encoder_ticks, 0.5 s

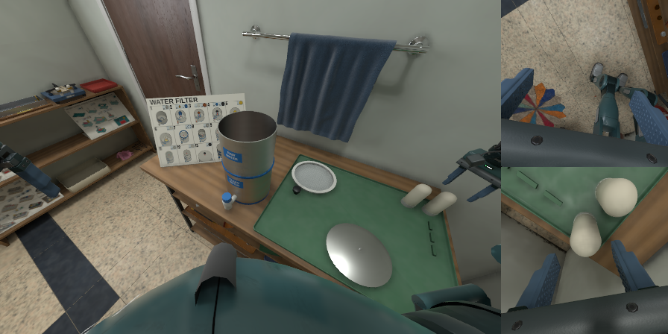R joints 83 83 -96 51 -82 79 -133, 345 -713 138, 1 0 -100, 99 17 0, 60. L joints 102 84 -83 116 -81 107 -137, 351 398 304, 1 0 -100, 18 -98 0, 110. Torso joints 433. Base. Head -8 45. Camera 110 -11 564, 70 -10 -70, -14 -99 0
2988,2992,959,2623,1111,2946,538,60,3213,3009,1106,3364,1131,3264,488,110,433,0,0,2048,1957,2556

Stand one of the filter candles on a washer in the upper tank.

2894,2951,937,2577,1183,2856,517,60,3213,3009,1106,3364,1131,3263,488,110,433,0,0,2048,1957,2556
